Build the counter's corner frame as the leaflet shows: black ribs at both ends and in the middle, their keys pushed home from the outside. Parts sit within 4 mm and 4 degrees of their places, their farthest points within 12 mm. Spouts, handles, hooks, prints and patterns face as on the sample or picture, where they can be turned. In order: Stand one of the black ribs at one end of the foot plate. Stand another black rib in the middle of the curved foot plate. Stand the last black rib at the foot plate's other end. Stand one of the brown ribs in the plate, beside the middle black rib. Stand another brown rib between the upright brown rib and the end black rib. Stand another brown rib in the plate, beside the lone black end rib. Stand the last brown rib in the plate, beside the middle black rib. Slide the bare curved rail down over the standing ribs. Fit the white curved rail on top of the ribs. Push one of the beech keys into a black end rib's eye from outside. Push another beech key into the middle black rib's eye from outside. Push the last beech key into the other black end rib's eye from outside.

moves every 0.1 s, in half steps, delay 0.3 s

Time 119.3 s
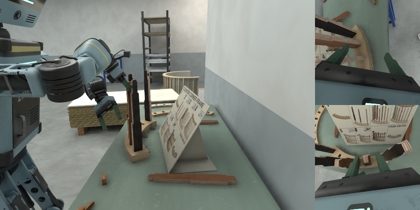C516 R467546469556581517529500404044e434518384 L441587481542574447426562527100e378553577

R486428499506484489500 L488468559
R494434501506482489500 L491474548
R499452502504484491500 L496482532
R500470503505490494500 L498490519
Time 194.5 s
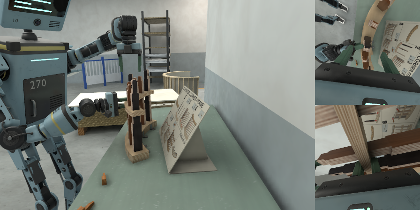C516 R465567495591500542500600500018e346589446 L463527501499600499600501492078e425491566

R500522500e496502499
R500514500e495502504
R499510502e495504506
R499510502e497504508
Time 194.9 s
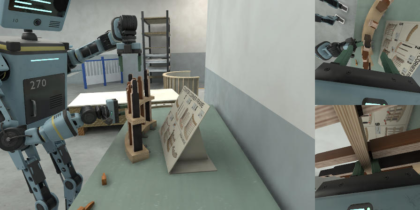C516 R465573494591500542500600500018e345589445 L463527501499600499600501493078e425491565

Re496504505 L500502500
hold
hold
hold
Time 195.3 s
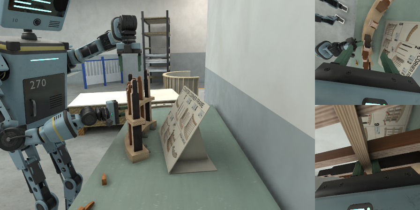C516 R465574494591499542501600500018e344590447 L463527501499600499600500493078e425491565

R499506502
R499502502500500500526
hold
hold
hold
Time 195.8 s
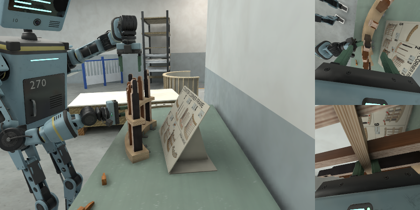C516 R465574494591499542501600500018e344590447 L463527501499600499600501493078e425491565

R498500499
R492500494
R481500488
R464500481499500502500
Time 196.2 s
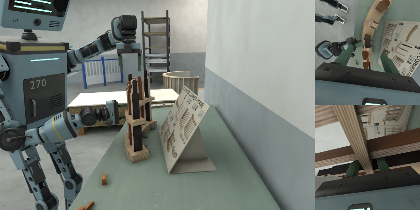C516 R465574495591499542501600500044e344590447 L463527501499600499600500493078e425491566

R449498472494500501500
R442496457486504502500
R444496445476506505500
R450492433464506508500e459496452
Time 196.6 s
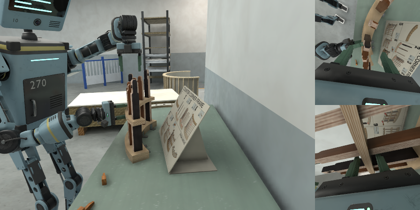C516 R458574490591501542500600498044e337592443 L463527501499600499600501493078e425491566

R456490422454508511500e471482436
R458488416450508513500e479470424
R458488416448504516500
R458490416445502516500
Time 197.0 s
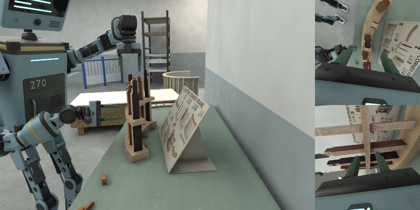C516 R446572476592516535494596473044e327592434 L463527501499600499600501493078e425491566

R458488416447500518500
R458488416447498520500e489428414
R456488415449494522500
R456488415450492523500
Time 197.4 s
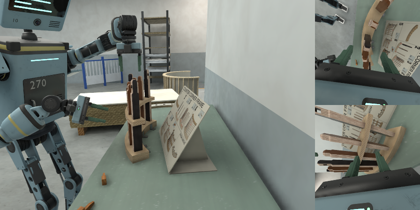C516 R437570457590538522483576437044e324581416 L463527501499600499600500493078e425491566

R456488415451490526500
R455486416452488527500
R454486418454488528500
R458488423460488527500
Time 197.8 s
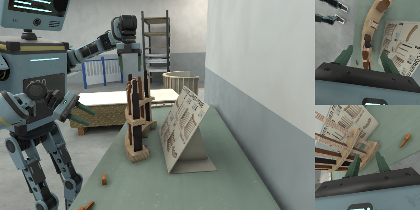C516 R427567438581559507477542412044e321564399 L463527501499600499600501493078e425491565

R465490434466488525500
R474492451476490519500 L500500500
R483494470485494514500
R492498487492498507500
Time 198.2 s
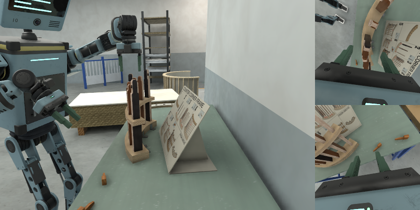C516 R418565421567573493481508402044e317550391 L463527501499600499600500493078e425491565

hold
R500500500
hold
hold
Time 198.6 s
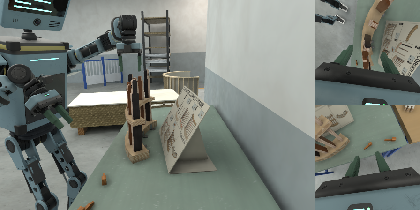C516 R416564417563577489483500401044e316548390 L463527501499600499600500493078e425491565

B503504500
B508510500
B513516500
B517522500
B520527500
B523531500
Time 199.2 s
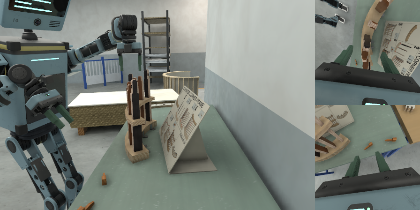C516 R418564419563577489483500401044e320548393 L465526502500600499600500493078e429491568

B525533500
B526533500
B525533500
B523531500
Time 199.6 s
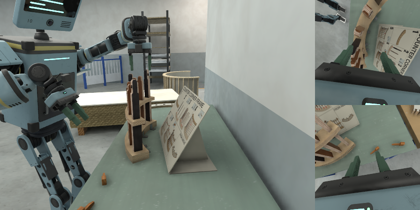C516 R432564427563577489483500401044e334548402 L479526511500600499600500493078e443491577

B520527500
B517522500
B513516500
B508510500
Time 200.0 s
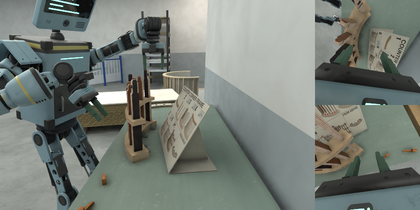C516 R445564436563577489483500401044e346548409 L492527520499600499600501493078e454491585

hold
hold
hold
hold
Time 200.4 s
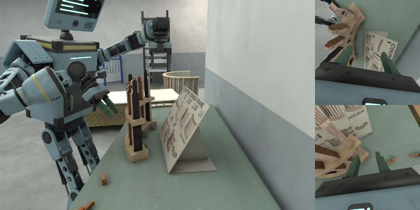C516 R454564442563577489483500401044e354548415 L501527526499600499600501493078e463491590

hold
hold
hold
hold
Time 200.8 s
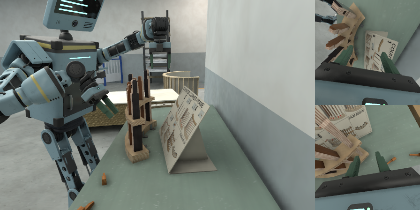C516 R453564441563577489483500401044e354548414 L500527525499600499600500493078e462491590

L501508508500504500504
L507518520499510502500
L513534540498518503500
L518546556496524505500
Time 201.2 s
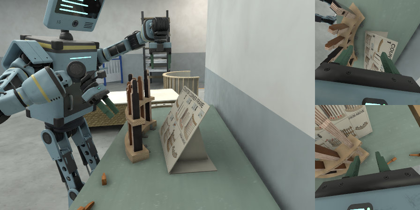C516 R453564441563577489483500401044e354548414 L500527525500600499600500492078e463491591

L521558568494530505500
L522564574494536505500
L522564577494536505500
L524564575494536505500
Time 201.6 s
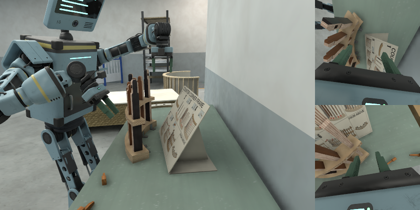C516 R453564441563577489483500401044e354548414 L503535535497600497597502477082e467497604

L522562577494536505500
L518558579495534506500
L515552586498532506500
L510546593502532504500
